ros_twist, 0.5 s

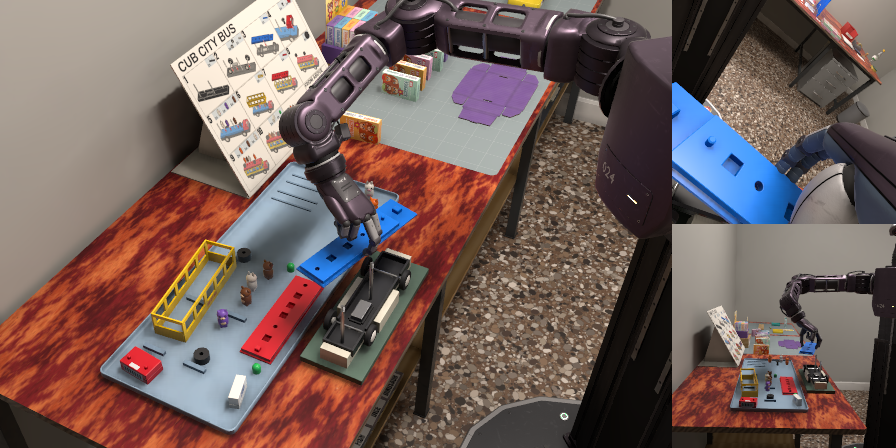R 446 -178 156, 1 0 -100, -52 85 -1, 45, tips 13 11 105, 20 69 105, 6 70 105, -9 35 47, -18 35 43. Base. Camera 717 696 987, -20 -73 -66, -97 26 0

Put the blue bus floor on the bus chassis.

twist: {linear: {x: -0.017, y: 0.052, z: -0.039}, angular: {x: 0.00, y: 0.01, z: 0.43}}
gripper: {position: 0.031}
thumb: {thumb_x: 0.000, thumb_y: 0.000, thumb_z: 0.000}
index: {index_x: 0.000, index_y: 0.000, index_z: 0.000}
middle: {middle_x: 0.000, middle_y: 0.000, middle_z: 0.000}
ring: {ring_x: -0.001, ring_y: 0.002, ring_z: 0.000}
little: {little_x: 0.000, little_y: 0.000, little_z: 0.000}
cmd_vel: {linear: {x: 0.000, y: 0.000}, angular: {z: 0.000}}
